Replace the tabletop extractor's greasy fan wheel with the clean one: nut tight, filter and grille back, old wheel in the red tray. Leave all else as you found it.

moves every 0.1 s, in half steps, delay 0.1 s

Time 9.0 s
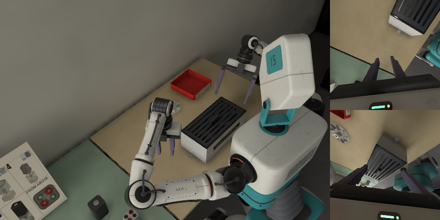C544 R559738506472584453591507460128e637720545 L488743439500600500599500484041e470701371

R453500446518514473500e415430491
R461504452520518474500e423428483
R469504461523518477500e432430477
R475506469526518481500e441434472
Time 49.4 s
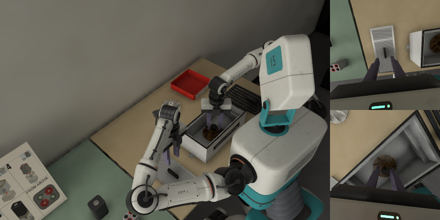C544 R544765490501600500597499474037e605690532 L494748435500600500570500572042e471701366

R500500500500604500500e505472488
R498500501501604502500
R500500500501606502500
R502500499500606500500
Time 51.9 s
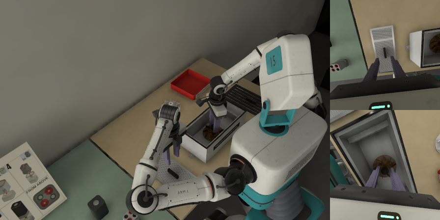C544 R543765490500600500474499596037e605655496 L494748435500600500570500572042e471701366

R500500500
hold
hold
hold
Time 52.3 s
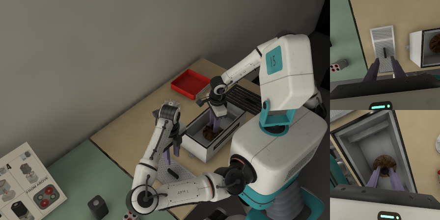C544 R544765490499600501473499596027e605655496 L494748435500600500570500572042e471701366

hold
hold
R500500500499476498500
R500500500499434498500
R500500500500404500500
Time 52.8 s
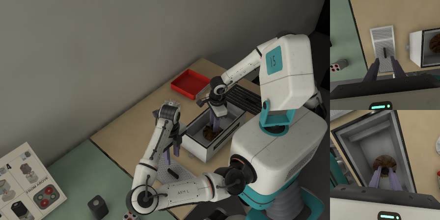C544 R544765490500600501460500591027e606657500 L494748435500600500570500572042e471701366

R500500500500396500500
R500500500500396500500
R500500500500396500500
R500500500500394500500
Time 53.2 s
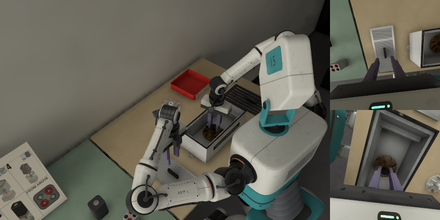C544 R544765490500600501407500536027e607663511 L494748435500600500570500572042e471701366

R500500500500394500500
R500500500500396500500e501530535
R500500500500396500500
R500500500500396500500
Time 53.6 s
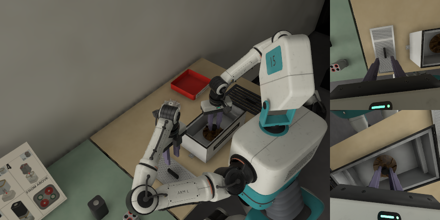C544 R544765490499600500409500458027e607670519 L494748435500600500570500572042e471701366

R500500500499396498500
R500500500499396498500e496532524
R500500500500394500500
R500500500500394500500
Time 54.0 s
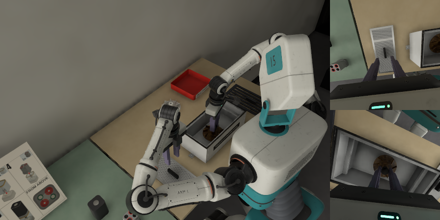C544 R544765490500600500467500406027e607677525 L494748435500600500570500572042e471701366

R500500500500396500500
R500500500500396500500e496526516
R500500500500394500500
R500500500500394500500
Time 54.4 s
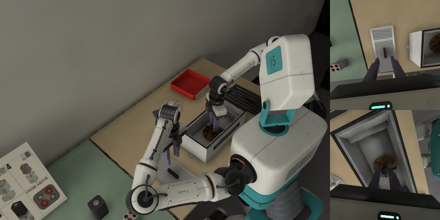C544 R544765490500600500545500411027e606684529 L494748435500600500570500572042e471701366

R500500500500396500500
R500500500500396500500e496522509
R500500500500394500500
R500500500500394500500
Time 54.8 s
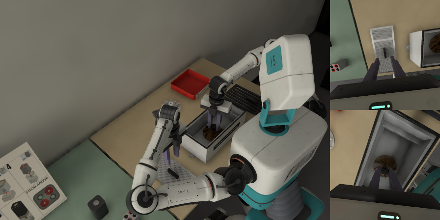C544 R544765490500600500595500470027e605690532 L494748435500600500570500572042e471701366

R500500500500396500500
R500500500500396500500e497516505
R500500500500394500500
R500500500500394500500
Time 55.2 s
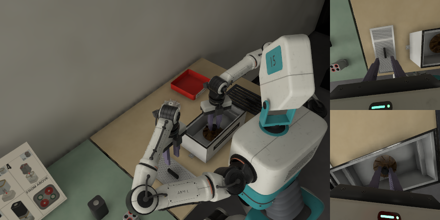C544 R544765490500600500588500548027e604695533 L494748435500600500570500572042e471701366

R500500500500396500500
R500500500500396500500
R500500500500394500500e499514504
R500500500500394500500
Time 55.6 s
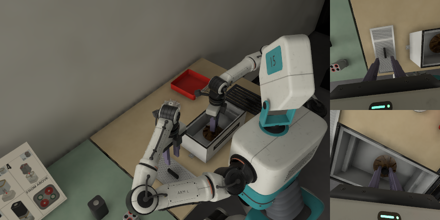C544 R544765490500600500527500596027e603699535 L494748435500600500570500572042e471701366

R500500500500394500500
R501498502500420500500
R500494500501462502500
R500494500
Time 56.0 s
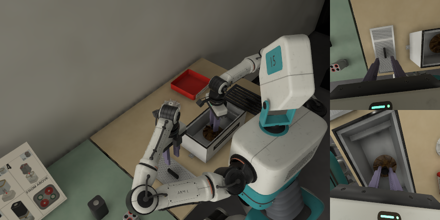C544 R544765490500600500462500592027e603702535 L494748435500600500570500572042e471701366

R500496500
hold
hold
R500480500499502498500
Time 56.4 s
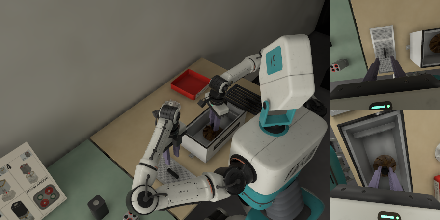C544 R544764490499600500461500592027e603702535 L494748435500600500570500572042e471701366

R500460500500508500500
R500442500500518500500
R501434502500528500500
R502440514500530500500e513462493
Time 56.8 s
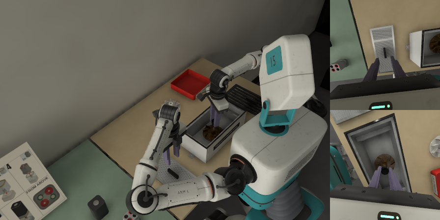C544 R544752490499600500473500596027e604696534 L494748435500600500570500572042e471701366

R507452533500530500500e525470500
R510466555500532500500e536484509
R514480571499534498500
R516490576500534500500
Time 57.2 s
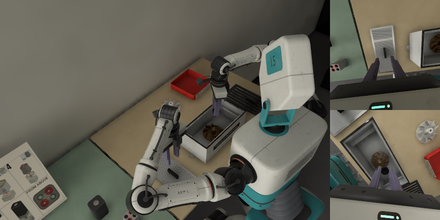C544 R546744501500600500497500600027e611692535 L494748435500600500570500572042e471701366

R515494579502534499500
R515498581502536499500
R515500579500536500500
R517502578500534500500
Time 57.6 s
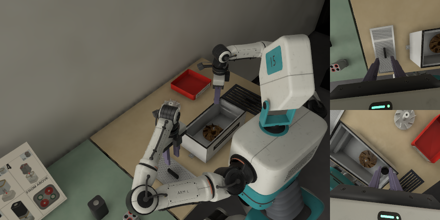C544 R549744518500600500524500597027e620694538 L494748435500600500570500572042e471701366

R515502579502534499500
R514508577502536499500e526502505
R514516577502536499500
R513530571500536500500
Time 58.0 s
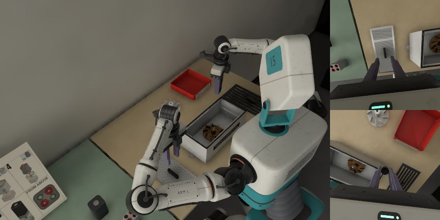C544 R553745535500600500549500587027e625695540 L494748435500600500570500572042e471701366

R511546559500536500500
R508562539502534499500
R504574522502534501500
R500578508501534502500
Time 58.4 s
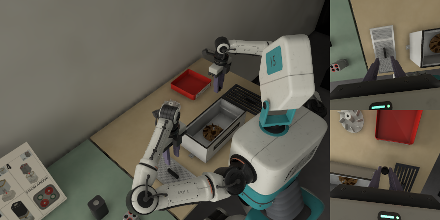C544 R554759545500600500571499571027e629702542 L494748435500600500570500572042e471701366

R501578502500534500500
R500574500500528500500
R500566500500522500500e501520504 L499500504
R500548500500512500500 L500500523501504502500
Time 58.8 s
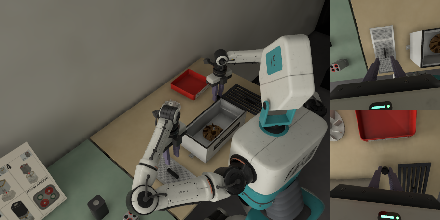C544 R555775545501600500585499553027e629708544 L494748436500600500570500572042e471701367

R500530500501504502515 L500500548503506503500
R500514500 L497500575505508505500
R500504500 L498500596505512505500
L498500604507514504500
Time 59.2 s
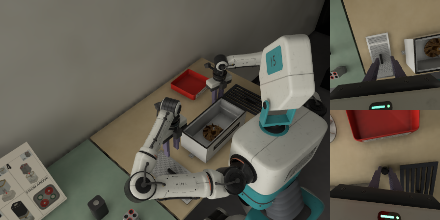C544 R555779545500600500586500552035e630709544 L493748451497600502574501567042e469695380

L497500608508514506500e502472584
L497500608508512506500e507474583
L497500608510512506500e511482582
L497498608509514504500e513490579
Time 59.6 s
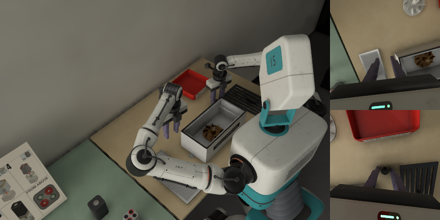C544 R555779545500600500586500552042e630710544 L493748474494600508581501559042e471690399

R500494500 L497498608509514504500e517492580
R500476500 L497500608510512506500
R500452500 L497500608510512506500
R498424501 L499498608510514506500
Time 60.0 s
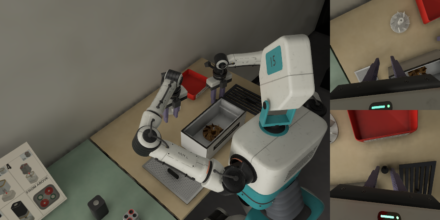C544 R555774545500600500586500552042e630707544 L493748498492599513586500551042e475689418

R499404498 L499498608509514504500
R498398494502500501500 L497498608509512504500
R496406485507500502500 L497502606510512506500e542508572
R491424459509500504500 L497512606512514505500e543514569
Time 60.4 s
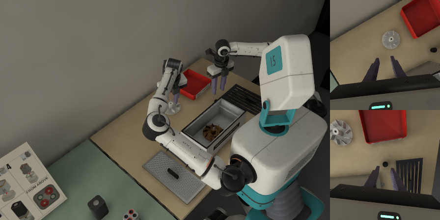C544 R554752544498600503586500552042e629698542 L493748521491598519591500542042e484691435

R486444431510500506500 L497524600511512503500e543526567
R483466411510500508500 L497544582509510504500e532534552
R480482402512500507500 L497554559509510504500e517534533
R479492398512500507500e466466480 L498548532507508504500
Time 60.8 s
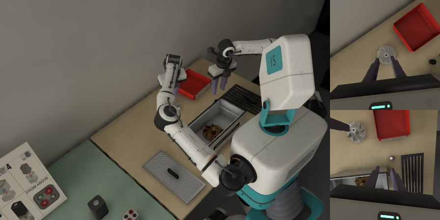C544 R550744526493599512586500552042e626691539 L493757539491596526594500534042e492698447

R479498398510500508500e461464477 L497536513505506503500
R481502397510502508500 L499518502
R481506397510500508500 L498506501502500499500
R481514406510500506500
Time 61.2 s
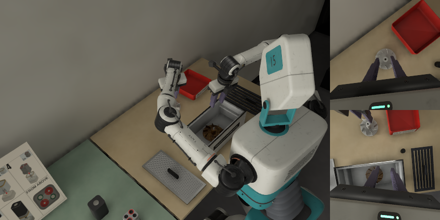C544 R546744503488597522586499551042e615683532 L493762541490596528595500531042e491700447

R484524417508500506500
R490538445505500505500
R495548472503500503500
R497546490
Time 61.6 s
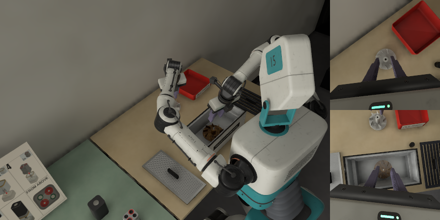C544 R544752490485595527586499551042e605682527 L493762541491595528595500532042e491700447

R499536498
R500520500e500504500
hold
hold
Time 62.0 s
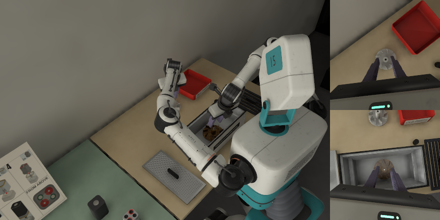C544 R543757490485595527586500551042e604683527 L492762541491595528595500532042e491700447

hold
hold
R500520500 L500516500
R500538500 L502534501
R499546502 L501544502
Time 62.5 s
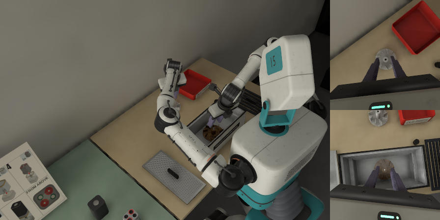C544 R543759490485595527586500551042e603685528 L493764541491595528595500532042e490702447

R500544500 L500542500
R502534499 L500534500
R500522500 L500522500
R500512500 L500510500
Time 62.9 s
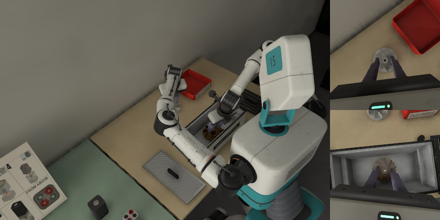C544 R543768490485595527586500551042e601689529 L493773541490595528595500532042e489706448

hold
hold
R500498500500500500460 L500498500500500500460
R500498500500500500460 L500498500500500500460
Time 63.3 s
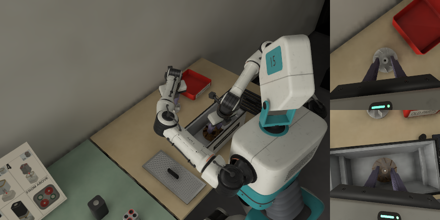C544 R543769490485595527586500551042e601689529 L493773541490595528595500532042e489706448

R500500500500500500460 L500500500500500500460
R500500500500500500473
hold
L500500500500500500477
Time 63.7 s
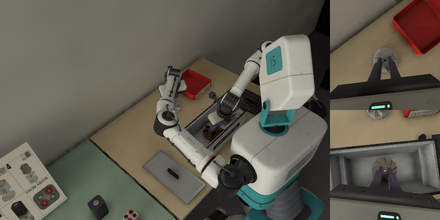C544 R543769490485595527586500551022e601689529 L493773541490595528595500532023e489706448

hold
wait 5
R500482500
R500460500
R498430501
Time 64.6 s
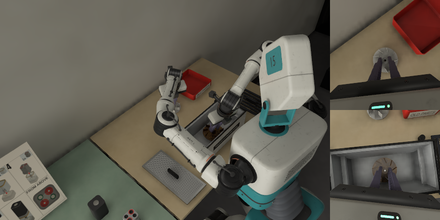C544 R543764490484595527586500551022e602687529 L493773541490595528595500532023e489706448

R500410500
R500408500
R499420504e522462488
R501436527
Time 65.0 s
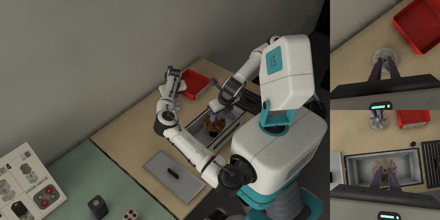C544 R543745490485595526586500551022e606679526 L493773541490595528595500532023e489706448

R504452553
R504472580
R503484598
R504492609
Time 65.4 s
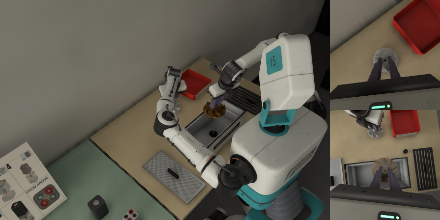C544 R544738507485595526586500551022e616681531 L493773541490595528595500532023e489706448

R502498609
R496500609
R489500608
R482500606e511514510
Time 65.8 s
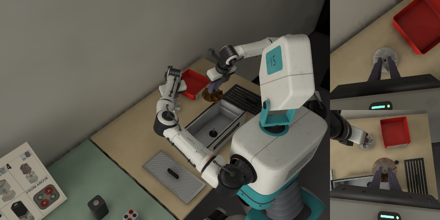C544 R544738531485595526586500551022e624687537 L493773541490595528595500532023e489706447

R473500602 L500496500
R464498600 L500480500
R456500600 L500458500
R451502598 L500430500
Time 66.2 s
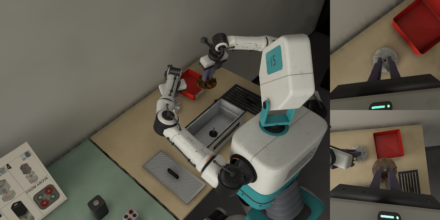C544 R537738553485596526586500551022e620690537 L493769541491595528595500532023e490704447

R448510592 L501406498e516454500
R448528586 L510394489e517446493
R452546577 L521398478e511446487
R465564555 L541416460e497450472
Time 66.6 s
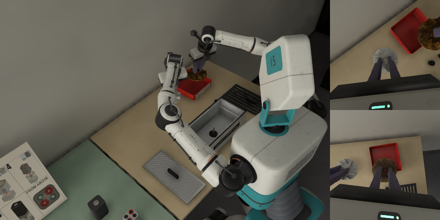C544 R526744573485596526586500551022e607696535 L495747539490595528595500532023e492693446

R478574533 L559436443e485454460
R487560514 L570462430e480462454
R494540502 L575484424e480472456
R499520498 L578496419e483478459
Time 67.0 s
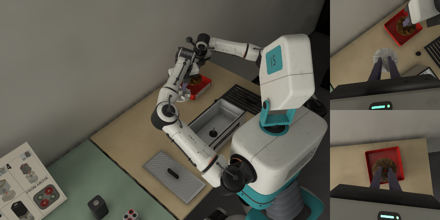C544 R524757577485595527586500551022e605702536 L510738524490595529595501532023e488684436

L578500419e488478464
L579502421e494478470
L581502421e500476475
L581506421e503478481
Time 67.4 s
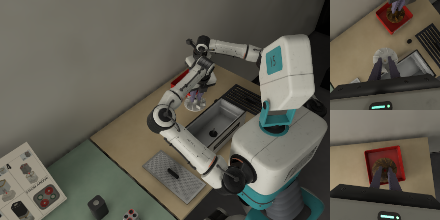C544 R524758577485595527586500551022e605702536 L527738507490595529595501532023e487679429

L579510423e507480486
L569520432e509484494
L558534443e506490500
L536550466e502502508
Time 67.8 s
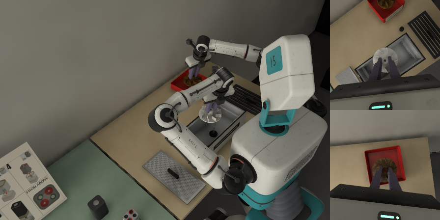C544 R524758577485595527586500551022e605702536 L541742492490595529595501532023e489675427

L515558486
L503554497
L502540499
L502520499
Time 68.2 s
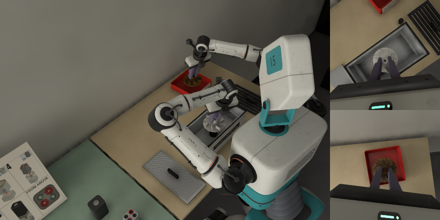C544 R524758577485595527586500551022e605702536 L543753490490595528595500532023e488678430

hold
hold
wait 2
L498510499
L498520499
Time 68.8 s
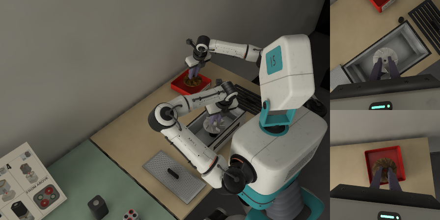C544 R524758577485595527586500551022e605702536 L543754490490595528595500532023e488679430

L500524500
R499502502 L500524500
R499510511 L500524500
R496522518 L500522500
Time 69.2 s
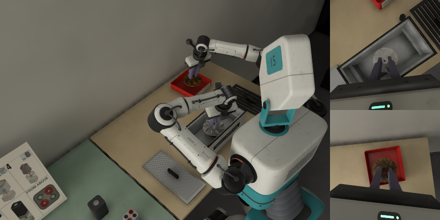C544 R523759578485595527586500551022e605703536 L543760490490595528595500532023e487681432

R498536515501500502500 L500522500
R500544506 L500524500
R501544502 L500524500
R500542500 L499522498
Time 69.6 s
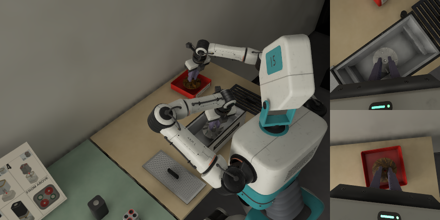C544 R523767580484595527586500551022e605707537 L543765490490595528595500532023e487683433

R500530500 L499522498
R500520500 L500520500
L500510500500502500500
R499502498
